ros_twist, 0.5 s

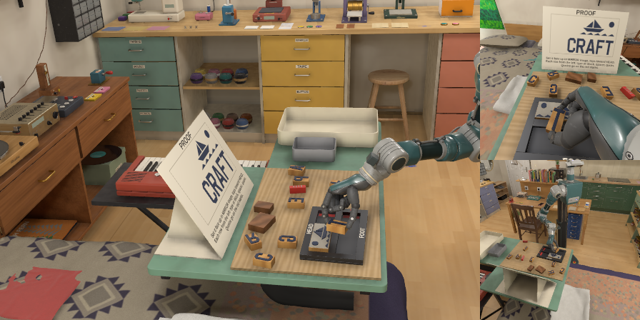R 402 -355 941, 45 27 -85, 49 -87 -2, 30, tips 14 15 125, 14 75 125, 6 45 63, -10 43 56, -22 41 51. Base. Camera 1283 646 1762, -46 -78 -43, -84 54 -6

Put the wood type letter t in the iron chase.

twist: {linear: {x: 0.014, y: 0.070, z: -0.044}, angular: {x: -0.01, y: 0.00, z: 0.35}}
gripper: {position: 0.015}
thumb: {thumb_x: 0.000, thumb_y: 0.000, thumb_z: 0.000}
index: {index_x: 0.000, index_y: 0.000, index_z: 0.000}
middle: {middle_x: 0.000, middle_y: 0.000, middle_z: 0.000}
ring: {ring_x: 0.000, ring_y: 0.000, ring_z: 0.000}
little: {little_x: 0.000, little_y: 0.000, little_z: 0.000}
cmd_vel: {linear: {x: 0.000, y: 0.000}, angular: {z: 0.000}}
